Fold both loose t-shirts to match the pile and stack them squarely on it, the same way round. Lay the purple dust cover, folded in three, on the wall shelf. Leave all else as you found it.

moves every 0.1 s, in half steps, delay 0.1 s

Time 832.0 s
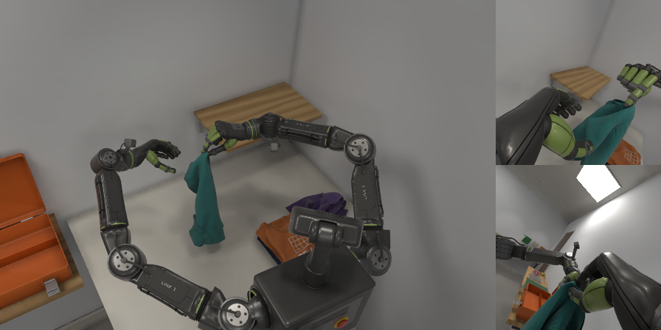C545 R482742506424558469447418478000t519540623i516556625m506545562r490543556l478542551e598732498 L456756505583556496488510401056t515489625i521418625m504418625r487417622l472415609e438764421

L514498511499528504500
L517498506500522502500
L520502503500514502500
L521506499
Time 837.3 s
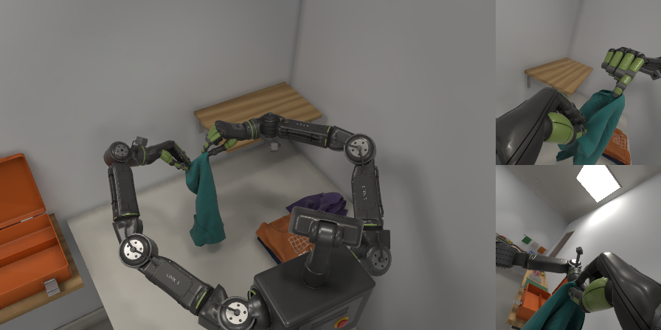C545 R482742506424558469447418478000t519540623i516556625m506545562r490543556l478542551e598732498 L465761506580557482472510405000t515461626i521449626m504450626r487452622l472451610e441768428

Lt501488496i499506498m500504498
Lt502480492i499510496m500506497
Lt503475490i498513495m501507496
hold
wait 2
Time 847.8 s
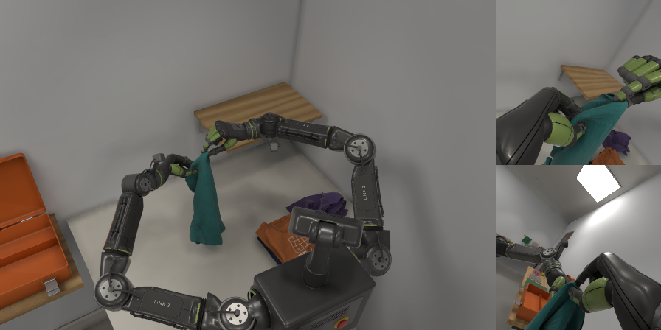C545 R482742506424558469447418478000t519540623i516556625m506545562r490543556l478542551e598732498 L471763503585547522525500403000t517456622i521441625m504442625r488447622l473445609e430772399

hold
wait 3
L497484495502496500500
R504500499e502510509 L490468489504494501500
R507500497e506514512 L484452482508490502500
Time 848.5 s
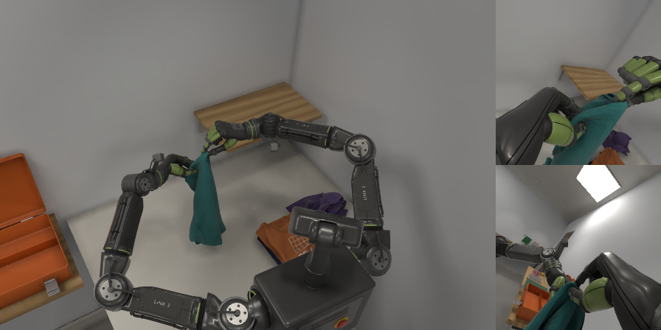C545 R482742506424558469447418478000t519540623i516556625m506545562r490543556l478542551e598732498 L471763503585547523526501403000t517456622i521441625m504442625r488447622l473445609e430772399

Re506512510 L479444477509488504500
R505498497 L480448479508490502500
R504500499 L487460485506492501500
R506502501t497508497i502490496m500500502r500499502l500499501 L494474492
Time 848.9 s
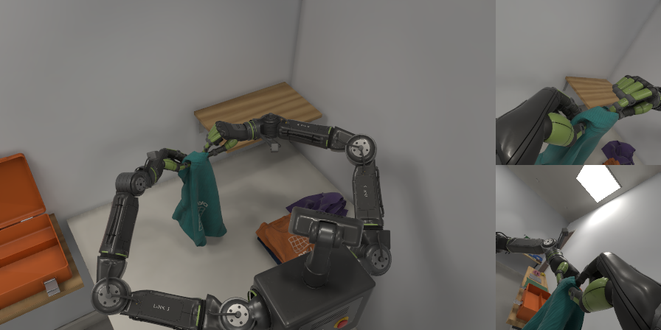C545 R483743505424558469447418478000t519540623i516556625m506545562r490543556l478542551e599734500 L465751499582547533534507406000t517456622i521441625m504442625r488447622l473445609e429768393

R508500502t496494500i500503499m500499507r500499504l501498505 L497480495
R508498502t496485502i499512501m500497508r500497507l500499505 L499482496
R508498502t496483501i498514501m500499508r500498508l501498507 L501482494
R508498500t498487501i499512501m500500505r500499505 L501484494
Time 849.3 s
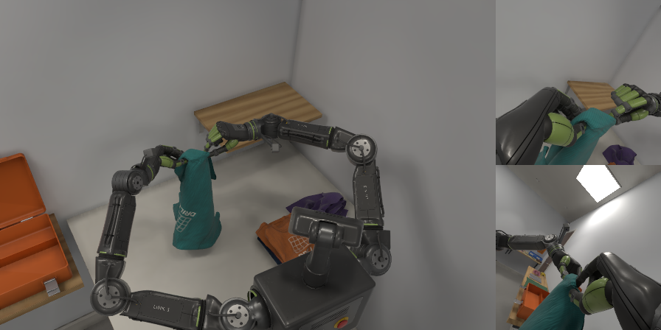C545 R484743506424558469447418478006t516532624i516562625m506543570r490540561l478540555e600734500 L464747498582547534535508407000t517456622i521441625m504442625r488447622l473445609e430767394

R508500500t499495500i499504500m500501503r500501503 L499484494
R508500500m500500502r500500501 L499482496
R510500502500502500500t500495500i500505500 L499482496
R519498505500508502500t500483500i500517500m500500501 L501478496e503486503
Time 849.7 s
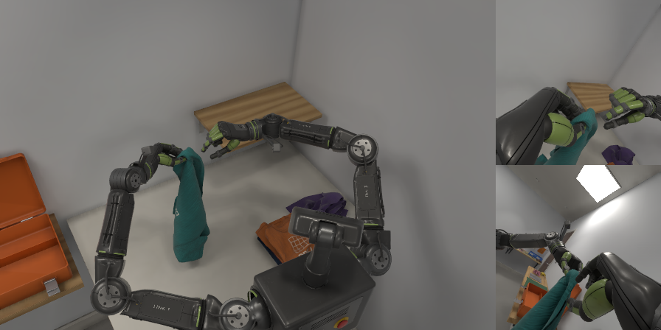C545 R485744506424558469447418478018t514524624i515570625m506543573r490540566l479539559e601734500 L463745497582547534535508407000t517456622i521441625m504442625r488447622l473445609e430767394

R531498509500514502500 L501472494
R546498515500522500500 L501462494
R556500517500530500500 L501456494
R554502517500534500500 L501458496
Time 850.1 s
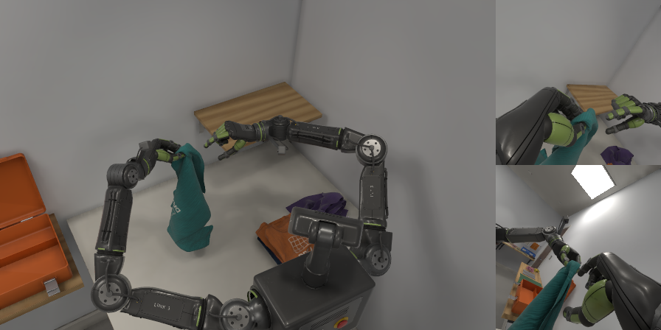C545 R490744509421557477445418484042t514508624i515586625m506543574r490540566l479539559e610734500 L463739496582547534535508406000t517456622i521441625m504442625r488447622l473445609e431764395

R548504513500534500500 L503464497
R539506509500534500500 L502470499
R532512503500534498500 L500476498
R529520500501532496500 L500480498
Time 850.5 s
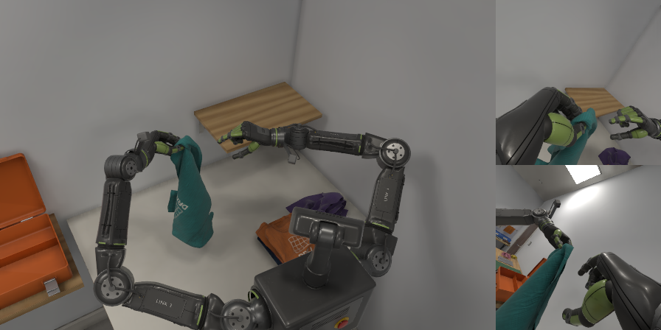C545 R501746513418557500443418501044t515506624i515587625m506543574r490540566l479539559e628741501 L462731496582547534535508406000t517456622i521441625m504442625r488447622l473445609e432760398

R529526500501532496500 L502482499
R528528502500534498500 L504482499
R528530502500534498500 L502484499
R525532500500534498500 L502486499
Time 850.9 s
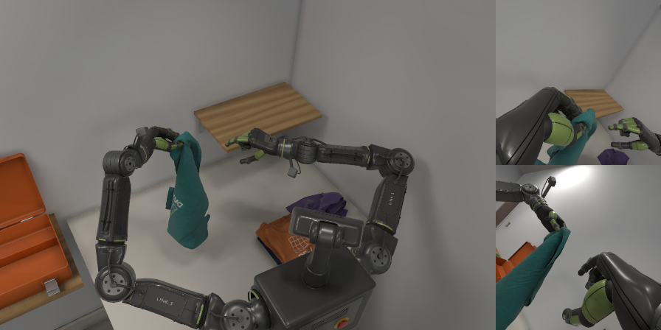C545 R507752514422560519442420515044t515506624i515587625m506543574r490540566l479539559e633758507 L462728496582547534535508406000t517456622i521441625m504442625r488447622l473445609e433758399

R519534496500534498500 L501486496
R516534493499534498500 L501488496
R514532493497532497500 L502490499
R513532495488520499500 L502490499
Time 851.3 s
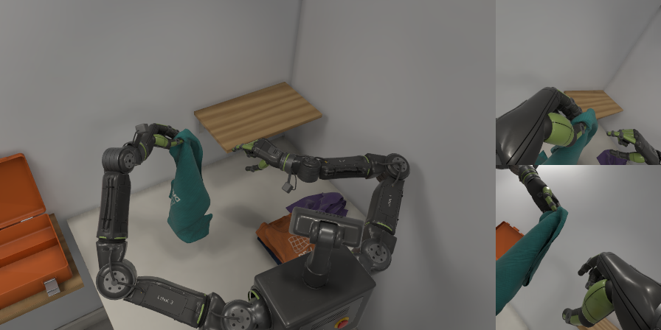C545 R511760514431562537446421530044t515506624i515587625m506543574r490540566l479539559e630762510 L462725496582547534535508406000t517456622i521441625m504442625r488447622l473445609e433757400

R513532495475508500500 L502490499
R515534497469504501500 L502492499
R515534497467502501500 L504492499
R515534495467500503500 L502492499
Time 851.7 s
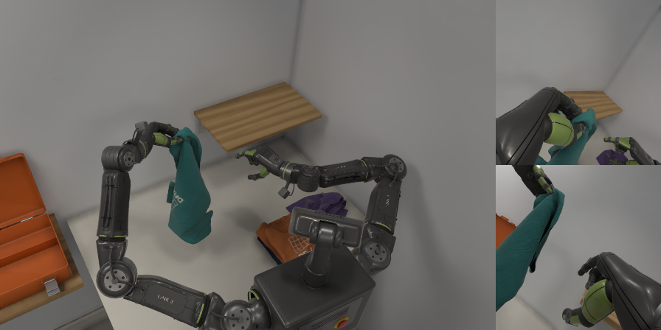C545 R514768514433568531449428548044t515506624i515587625m506543574r490540566l479539559e632766510 L462724496582547534535508406000t517456622i521441625m504442625r488447622l473445609e434756401

R514534493467500503500 L502492499
R512536493467500501500
R512534493467500501500 L502494499
R512536493465500502500e517514496 L502494499
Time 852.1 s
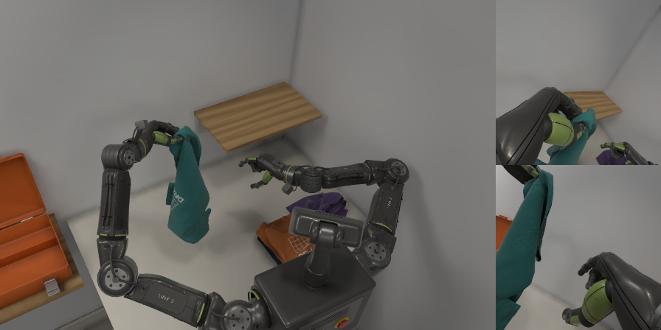C545 R516775512432572515450439562044t515506624i515587625m506543574r490540566l479539559e634769510 L462723496582547534535508406000t517456622i521441625m504442625r488447622l473445609e434755401

R512536493467500503500e513514495 L503494497
R510532492473500502500e511514496
R508522494481500502500 L502496499
hold
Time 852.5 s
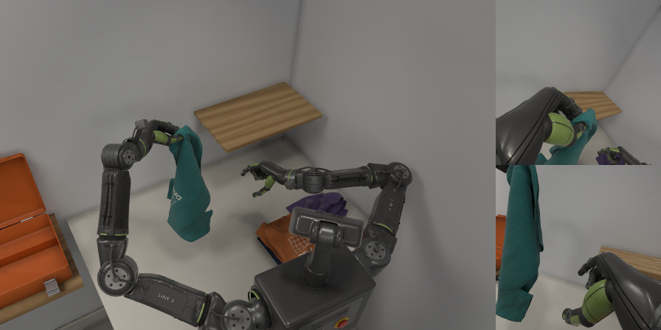C545 R518784510431572497451456576044t515506624i515587625m506543574r490540566l479539559e638773509 L462722496582547534535508406000t517456622i521441625m504442625r488447622l473445609e434755401

R502502499498500500500
R500498498
hold
hold
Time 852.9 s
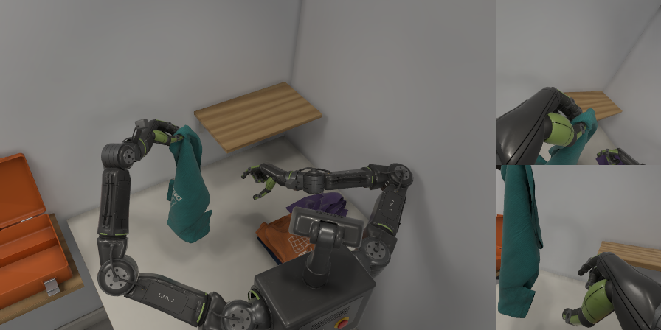C545 R518785510431572495451458577044t515506624i515587625m506543574r490540566l479539559e638773509 L462722496582547534535508406000t517456622i521441625m504442625r488447622l473445609e434755401

hold
hold
R500498498
hold
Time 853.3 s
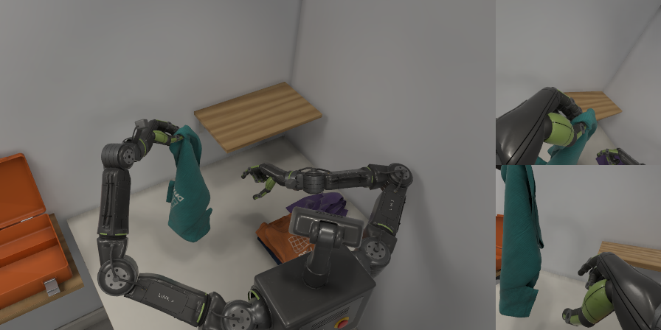C545 R518785510431572495451458577044t515506624i515587625m506543574r490540566l479539559e638773509 L462722496582547534535508406000t517456622i521441625m504442625r488447622l473445609e434755401

hold
hold
hold
hold
hold
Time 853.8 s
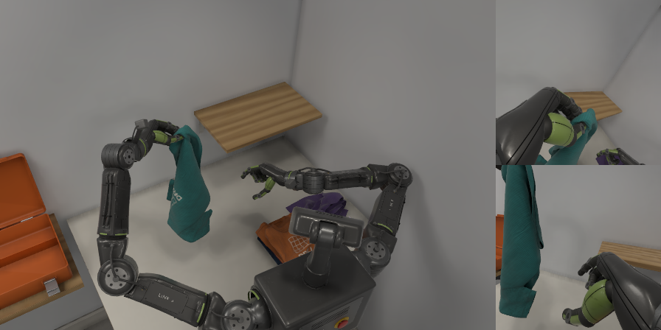C545 R518785510431572495451458577044t515506624i515587625m506543574r490540566l479539559e637773509 L462722496582547534535508406000t517456622i521441625m504442625r488447622l473445609e434755401

hold
hold
hold
R499494496498504501500t500506500i500494500
R493488494493512504500
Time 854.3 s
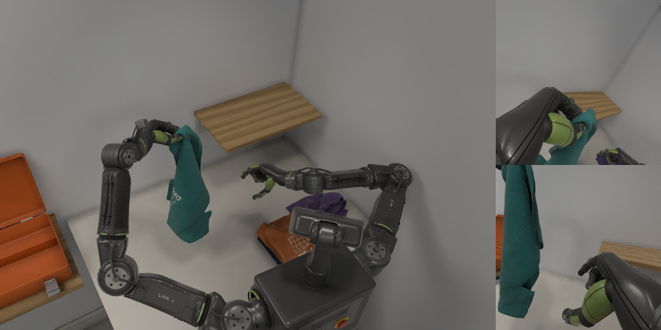C545 R518785510431572495451458577044t515506624i515587625m506543574r490540566l479539559e637773509 L462722496582547534535508406000t517456622i521441625m504442625r488447622l473445609e434755401

R488484491490518508500t500506500
R484480490488524509500t500504500i500495500
R482478490487526511500t500503500i500495500
R478478489487526511500t500503500
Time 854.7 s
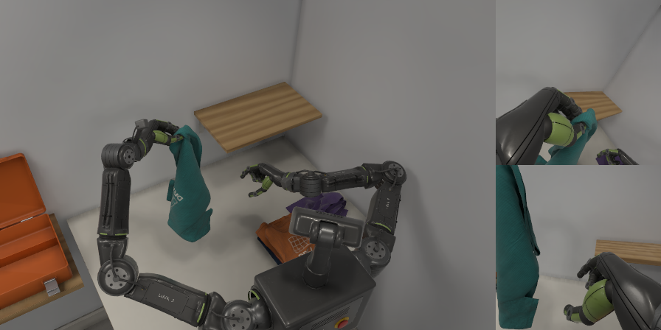C545 R515782509427568499464462585034t514513624i515580625m506543574r490540566l479539559e631772511 L462722496582547534535508406000t517456622i521441625m504442625r488447622l473445609e434755401

R476480490485526511500t500504500e439482515
R475478492485526511500t501504500i501495500m500500499e434476509
R476482490485526511500t501502500i500499500m499500500
R474482490487526511500t501505500i501495500m500500499
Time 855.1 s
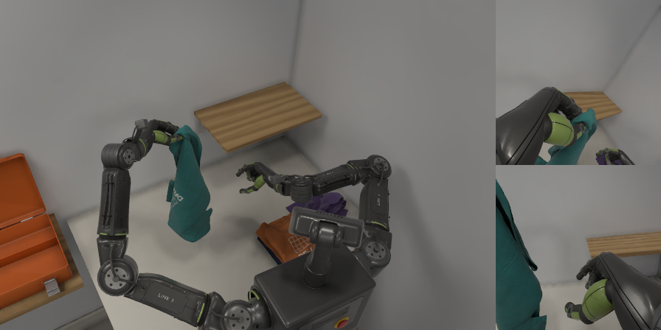C545 R510777507422562507484470594028t514517624i515576625m506543574r490540566l479539559e618768514 L462722496582547534535508406000t517456622i521441625m504442625r488447622l473445609e434755401

R471482491487524513500t500499500i500502500m500500501
R469482491488524516500t500499500
R467484490488524518500
R465484490488522518500e430490492
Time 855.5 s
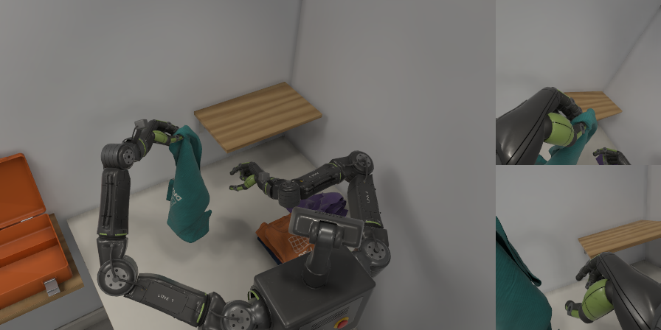C545 R503774506418555516505479598026t515518624i516575625m506543574r490540566l479539559e603766515 L462722496582547534535508406000t517456622i521441625m504442625r488447622l473445609e434755401

R463484491488522518500e429490488
R461482493490522518500e429492486
R459484492489522520500
R458486494490522518500
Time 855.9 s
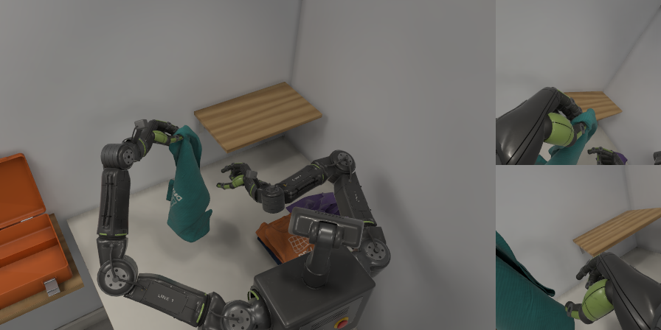C545 R493770505415544527526491596027t515517624i515576625m506543575r490540566l479539559e583764511 L462722496582547534535508406000t517456622i521441625m504442625r488447622l473445609e434755401

R466488494491518514500
R477490495493514511500
R490494498
R500496498500502502500
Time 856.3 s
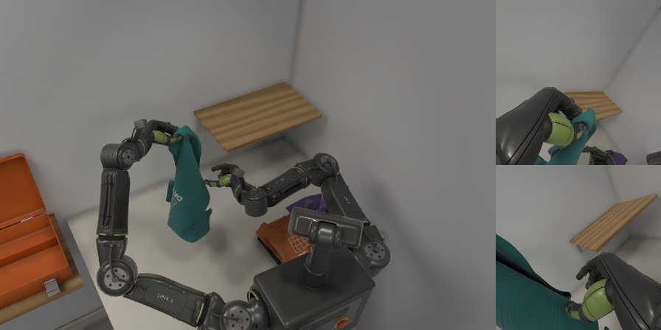C545 R486768504414538535537500593027t515517624i515576625m506543575r490540566l479539559e575764508 L462722496582547534535508406000t517456622i521441625m504442625r488447622l473445609e434755401

R504498499
hold
hold
hold
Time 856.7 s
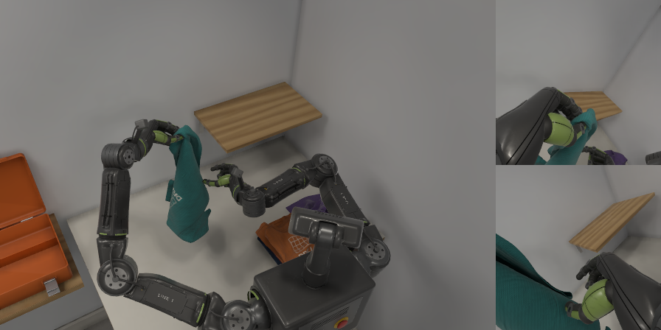C545 R486768504415538536538500592027t515517624i515576625m506543575r490540566l479539559e574764508 L462722496582547534534508406000t517456622i521441625m504442625r488447622l473445609e434755401

hold
hold
hold
hold
hold
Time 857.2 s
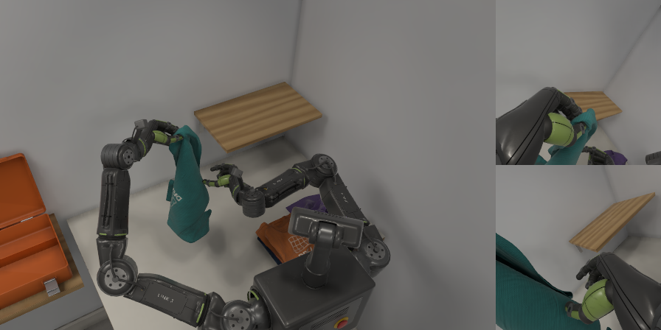C545 R485768504415538535538500592027t515517624i515576625m506543575r490540566l479539559e574764508 L462722496582547534535508406000t517456622i521441625m504442625r488447622l473445609e434755401

hold
hold
hold
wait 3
R495502505
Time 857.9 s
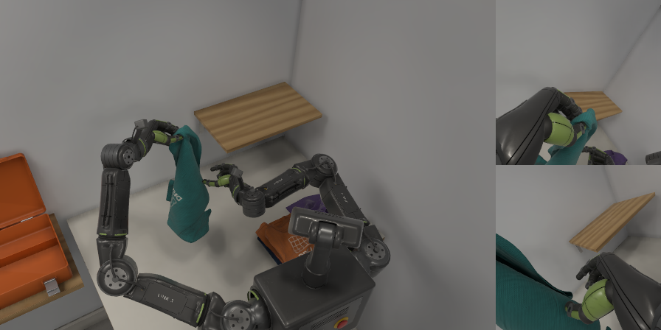C545 R485768504415538535538500592027t515517624i515576625m506543575r490540566l479539559e574764508 L462722496582547534535508406000t517456622i521441625m504442625r488447622l473445609e434755401

R485506511
R476510515e489502495
R472512514
R470512514
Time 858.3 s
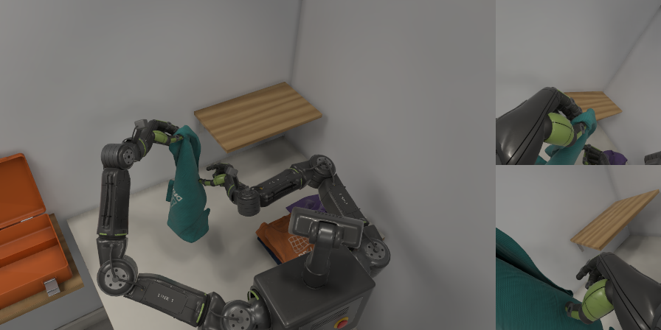C545 R481770507415538535538500592027t515517624i515576625m506543575r490540566l479539559e573765508 L462722496582547534535508406000t517456622i521441625m504442625r488447622l473445609e434755401

R471512512
R475510509
R484508507
R493502504
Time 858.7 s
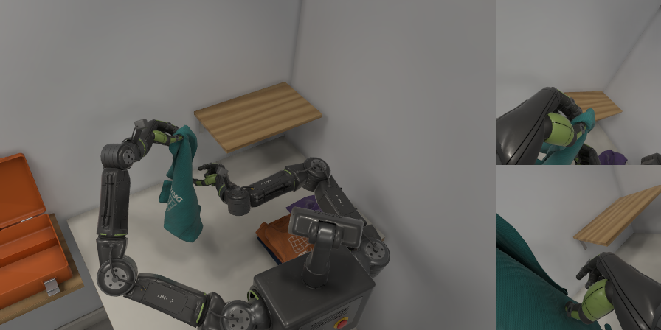C545 R474773509415538535538500592027t515517624i515576625m506543575r490540566l479539559e568767506 L462722496582547534535508406000t517456622i521441625m504442625r488447622l473445609e434755401

R500498500
hold
hold
Rt500506500i500495500m500500499
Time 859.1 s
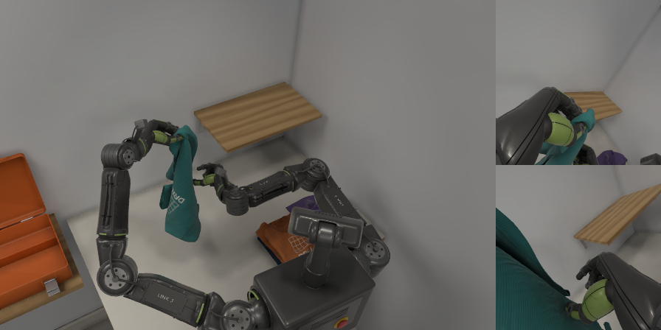C545 R474773510415538535538500592027t515517624i515576625m506543575r490540566l479539559e568768506 L462722496582547534535508406000t517456622i521441625m504442625r488447622l473445609e434755401

Rt500503500i500498500
R502498499t500507499i500493499r500500499
Rt500502500i500498500r500500501
Rt500505499i500495499r500501500
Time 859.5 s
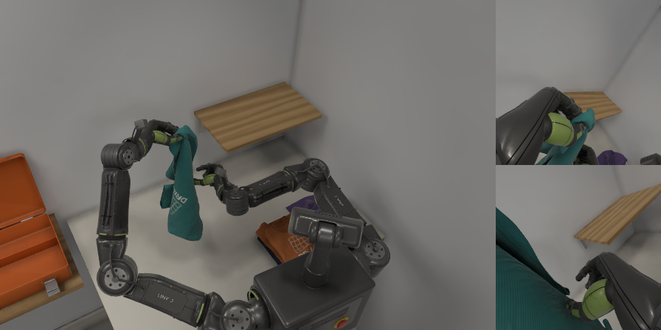C545 R474773510414538535538500592020t515522624i515571625m506543574r490540565l479539559e568768506 L462722496582547534535508406000t517456622i521441625m504442625r488447622l473445609e434755401

Rt500500501i500500501m500500501r500500501
Rt500505499i500494499m500500499r500500499
Rt500501501i500499501m500500501r499500500
R503496497t500504499i500495499m500501500
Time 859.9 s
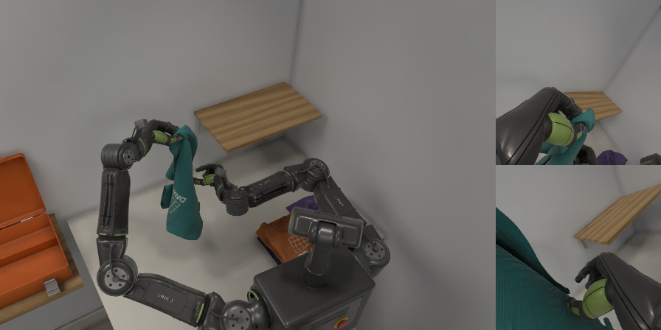C545 R474773510415538535538500592015t515526624i516568625m506543573r490540566l479539559e568768506 L462722496582547534535508406000t517456622i521441625m504442625r488447622l473445609e434755401

Rt500498501i500502501m500500501
Rt500499500i499500500
Rt500501501i500499501
R502498499t500505499i500495499m500500499
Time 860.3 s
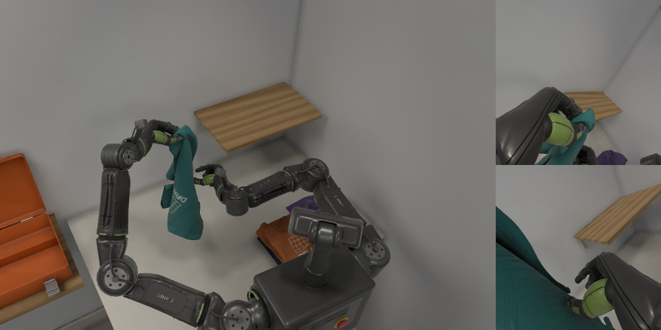C545 R474773509415538535538500592015t515526624i515568626m506543574r490540566l479539559e568767506 L462722496582547534535508406000t517456622i521441625m504442625r488447622l473445609e434755401

Rt500502500i500498500m500501500
hold
Rt500502500i500498500m500500501
Rt500504499i500495499m500500499
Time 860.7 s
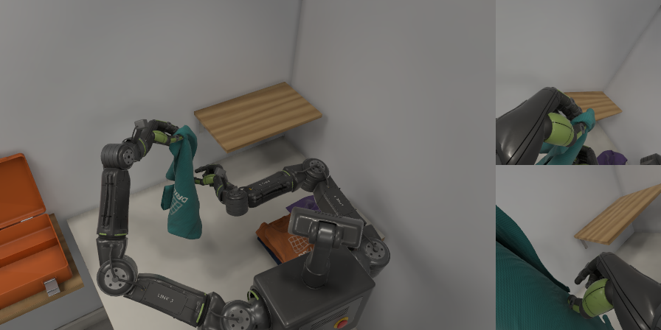C545 R473773509415538535538500592011t515528624i515565625m506544574r490540566l479539559e568767506 L462722496582547534535508406000t517456622i521441625m504442625r488447622l473445609e434755401

Rt500503500i500497500m500499500
R503498497t500505499i500494499m500500499
Rt500500501i500501501m500500501
Rt500504499i501495498m500500499r500500499
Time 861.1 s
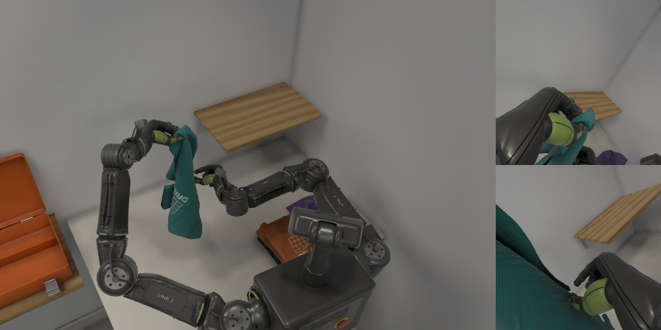C545 R473773509415538535538500592004t515533624i516560625m506543574r490540566l479539559e568767506 L462722496582547534535508406000t517456622i521441625m504442625r488447622l473445609e434755401

Rt500501501i500500501m500500501r501500500
Rt500503499i500496499m499500500
Rt499500501i499501501m500500501
Ri500501500
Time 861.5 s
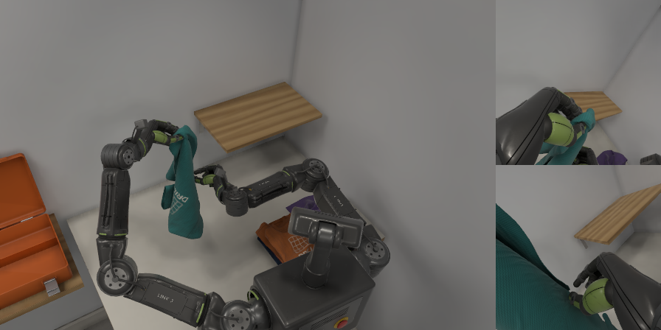C545 R473773509415538535538500592001t516535624i516558625m506543574r490540566l479539559e568767506 L462722496582547534535508406000t517456622i521441625m504442625r488447622l473445609e434755401

Rt500501501i500499501
Rt501504499i501495499m500500499
Rt500502500i500498500m499500500
hold
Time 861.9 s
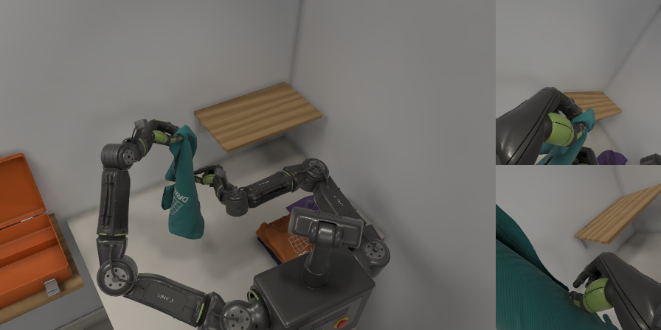C545 R473773509415538535538500592000t515537624i516556625m506543574r491540566l479539559e568767506 L462722496582547534535508406000t517456622i521441625m504442625r488447622l473445609e434755401

R502498499t500503501i500497501
R503498497t500504500
Rt500505500i501494500m501500500
Rt500506500i501493498
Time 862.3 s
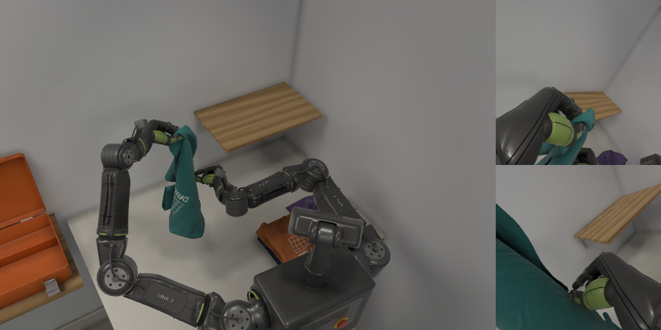C545 R473773509415538535538500592000t515539625i516554626m506543574r491540566l479539559e567768506 L462722496582547534535508406000t517456622i521441625m504442625r488447622l473445609e434755401

Rt500506500i501494498
Rt500507499
Rt500506498i501495499
Rt501513496i502489496m500500498r499500499l500500499
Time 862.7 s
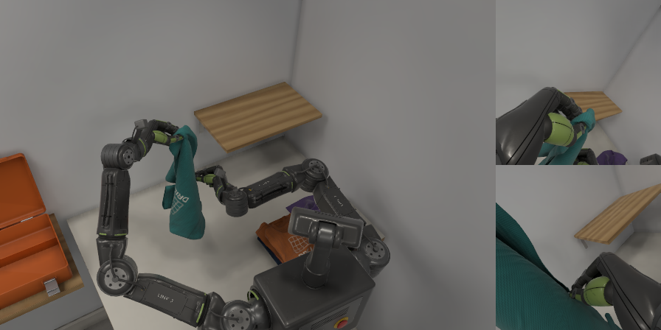C545 R473773509415538535538500592000t515540626i517550625m507543574r491540566l479539559e567768506 L462722496582547534535508406000t517456622i521441625m504442625r488447622l473445609e434755401

Rt502520492i503482492m500500497r500500497l500500498
Rt502524490i504477489m500500497r500500497l501500497
Ri504477489m500500497r500500497
Rt503523491m500500497r500500497l501501497
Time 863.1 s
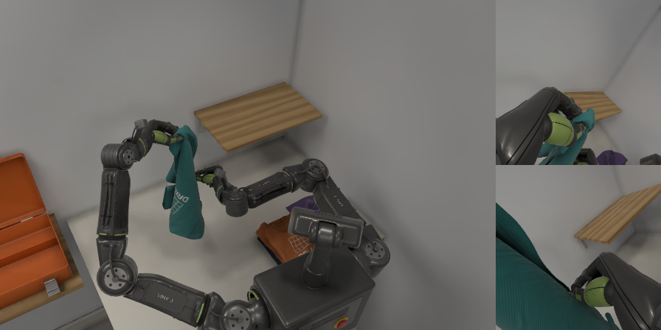C545 R473773509415538535538500592000t513542625i517550625m507543571r490540563l479539557e567768506 L462722496582547534535508406000t517456622i521441625m504442625r488447622l473445609e434755401

Ri504477489m500500497r500500497
Rm500500497r500500497l500500498
R504496499m500500497r500500497l500500498
Rm500500497l500500498
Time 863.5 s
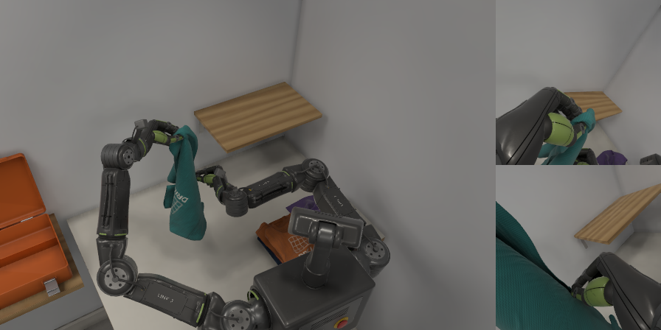C545 R473773509415538535538500592000t513542625i517550625m507544567r491540559l479539554e567767506 L462722496582547534535508406000t517456622i521441625m504442625r488447622l473445609e434755401

Rm500500497r500501498l500501498
Rm500500497
Rm500501498r499501499l500501499
Rr499501499l500501499
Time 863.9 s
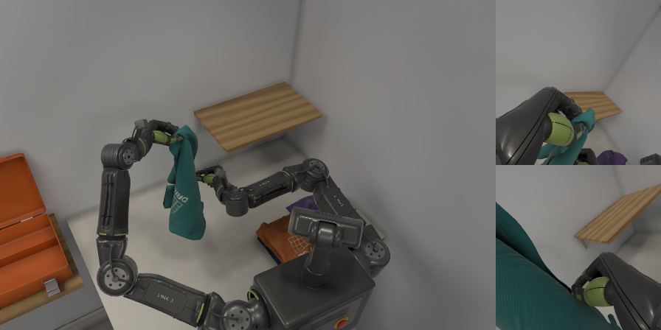C545 R473773508415538535538500592000t513542625i517550625m507544564r490541558l479540552e567767506 L462722496582547534535508406000t517456622i521441625m504442625r488447622l473445609e434755401

Rm500501499
Rr500501499l500501499
Rr500501499
Rr500502499
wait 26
R509496504500492500500
R519496508500486500500t503513495i502487494m500500502r500499502l500499501
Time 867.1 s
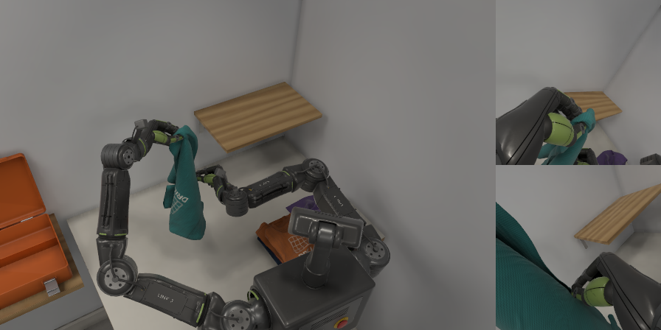C545 R473773508414538535538500593000t513542625i517550625m507545563r490543556l478542551e569768507 L462722496582547534535508406000t517456622i521441625m504442625r488447622l473445609e434755401

R528494513500478502500t502492499i499509500m500499507r500496504l501499503
R530492513500472502500t502479500i498523501m500500508r500498508l501497506
R527492515500470500500t501476500i498526500r500499505l500498505e565532528
R524492512500470500500t500479500i499521500m500500502r500500503l500499503e562532523
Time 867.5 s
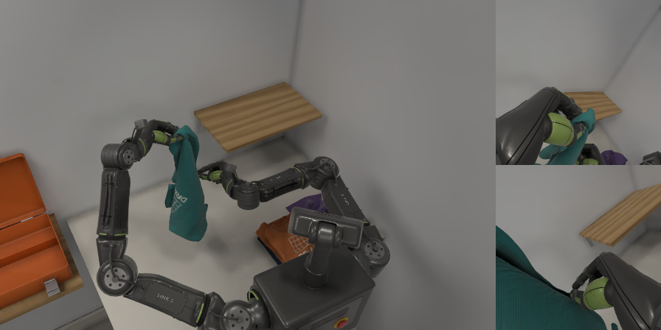C545 R478772511410537522524500597000t515536624i516557625m507544569r490540560l479540554e579770511 L462722496582547534535508406000t517456622i521441625m504442625r488447622l473445609e434755401

R520494511502468500500m499500502r500500502l500500502
R517492508502468500500m499499504r500500502
R517494508500470500500r500500502l501500502
R517492508500470500500r500500502
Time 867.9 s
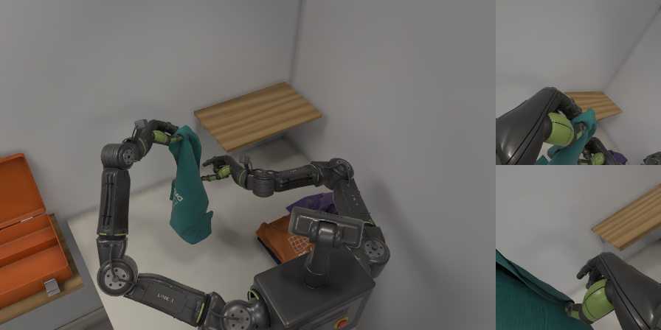C545 R481771512407538501501500600030t515516624i515578625m506544572r490540564l478539558e592775515 L462722496582547534535508406000t517456622i521441625m504442625r488447622l473445609e434755401

R515494508500470500500l500500502
R513494507500470500500l500500501
R511494507500470500500
R509494506500468500500
